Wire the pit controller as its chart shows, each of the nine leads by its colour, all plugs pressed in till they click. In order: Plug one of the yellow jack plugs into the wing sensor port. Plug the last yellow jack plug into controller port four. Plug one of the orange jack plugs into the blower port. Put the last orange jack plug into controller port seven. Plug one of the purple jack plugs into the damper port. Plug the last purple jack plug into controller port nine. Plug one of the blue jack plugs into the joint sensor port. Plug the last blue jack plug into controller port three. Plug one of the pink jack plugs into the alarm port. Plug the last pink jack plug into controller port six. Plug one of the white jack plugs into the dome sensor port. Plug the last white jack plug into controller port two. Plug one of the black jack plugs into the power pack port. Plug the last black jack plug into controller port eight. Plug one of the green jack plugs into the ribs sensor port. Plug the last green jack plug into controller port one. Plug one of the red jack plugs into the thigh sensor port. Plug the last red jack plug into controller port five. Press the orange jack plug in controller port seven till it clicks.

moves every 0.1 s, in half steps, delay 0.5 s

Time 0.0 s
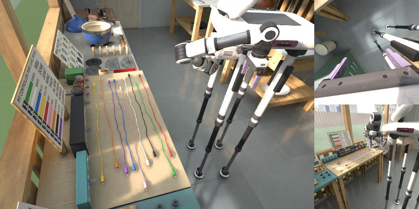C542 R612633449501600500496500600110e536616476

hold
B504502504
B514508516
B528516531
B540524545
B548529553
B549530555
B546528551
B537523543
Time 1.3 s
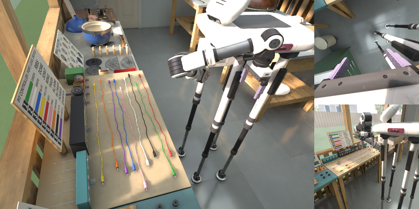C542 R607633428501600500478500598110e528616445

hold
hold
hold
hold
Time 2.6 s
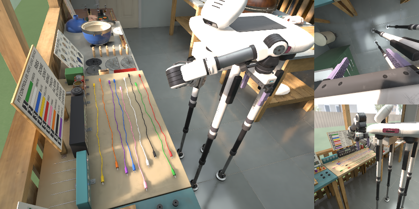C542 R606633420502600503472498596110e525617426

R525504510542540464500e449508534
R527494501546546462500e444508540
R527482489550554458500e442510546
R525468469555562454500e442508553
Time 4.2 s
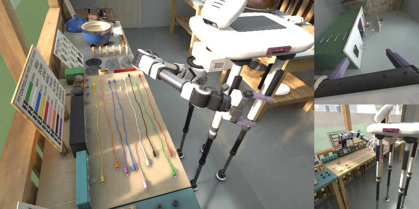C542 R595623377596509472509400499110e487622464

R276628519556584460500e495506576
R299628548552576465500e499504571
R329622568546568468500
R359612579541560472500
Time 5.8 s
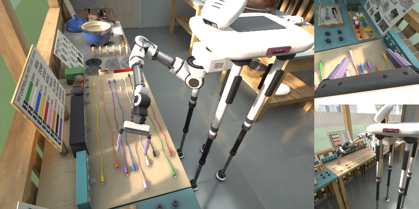C542 R478687379484561422405468494110e481627511

R442530476517492495500e470564470
R427538472522490495500e470568455
R421542470527490496460e475560439
R421542470527490496460e483546429
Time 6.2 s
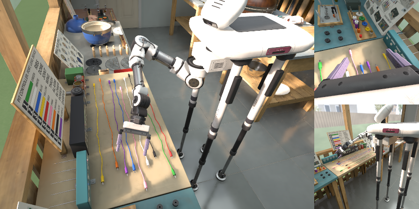C542 R477687378484562423405468494110e481627511

R426542471525490497460e488542423
R433540474523490498470e494536428
R448530481518492499500
R464520487513494500500
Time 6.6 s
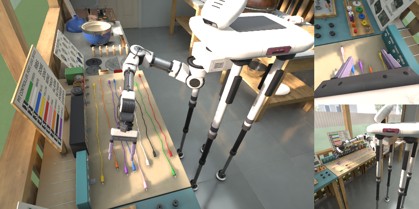C542 R464694373492572431405474484074e476638505

R482510493
hold
hold
hold
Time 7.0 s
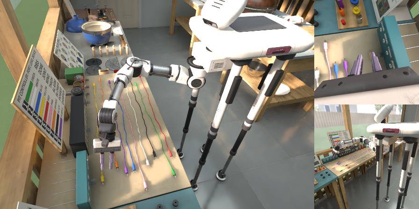C542 R451701368498582443406480474024e473647489

hold
R495516496499502502500
R493534492500504503500
R493544492500506503500
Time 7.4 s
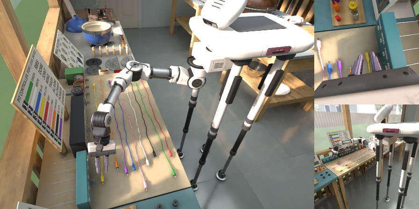C542 R447704366500585447406481470023e473650483

R495540493e499512492
R497534495499502502500e499510494
R500528497e500508497
R500528500
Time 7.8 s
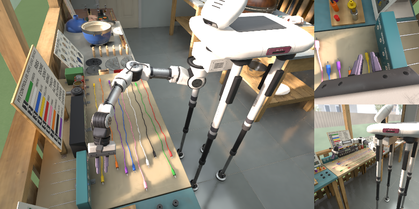C542 R446706366499585447406481471023e473650483

R500524500
R500516500
hold
hold
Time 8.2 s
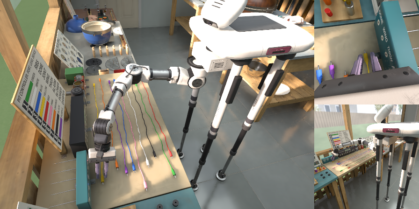C542 R445713365496585447406479474023e473653482

hold
hold
R499504502
R497508503500502500477
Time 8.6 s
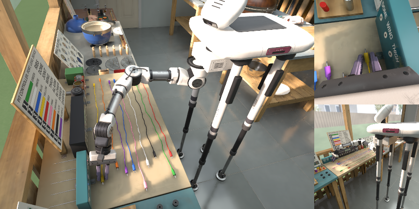C542 R445718364496585447406479474023e473656481

hold
R500502503500500500500
R500502500
R500498500
R501482498501508498500
R500464497500516497500
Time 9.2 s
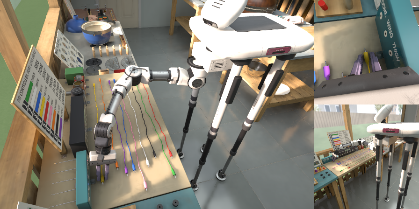C542 R445719365496585447406479474022e472656482

R500452497500522497500
R500454497500524497500e508450496
R500458497501528496500e510448490
R500462497501532496500
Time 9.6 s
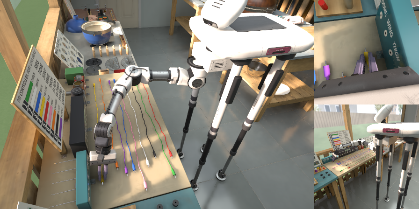C542 R445719365496585447406479475012e472656482

R501468496501536496500
R501474496501538496500
R501482496501538496500
R500486497499536494500
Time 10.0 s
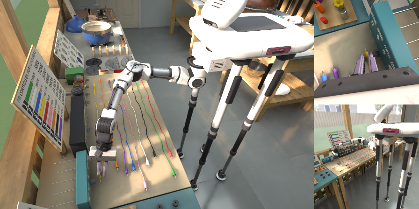C542 R445709364489585448402481490012e473649482

R500492497498534496500
R500494497498532496500e504496485
R501498498498532496500
R501500498498532496500
